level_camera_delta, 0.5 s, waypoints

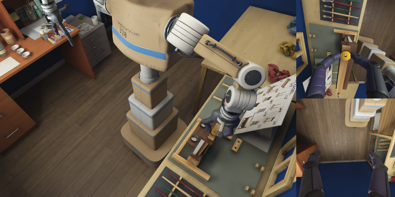R -453 558 840, 0 100 0, 73 0 -68, 126, tips 0 -74 146, 0 74 147. L 214 700 369, -10 99 7, -89 -12 45, 21, tips 0 19 146, 0 -18 146. Base. Camera 1100, -5 79 62, 100 6 0

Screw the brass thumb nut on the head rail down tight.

R500500500 L500500500492584506486t500489496i500516493
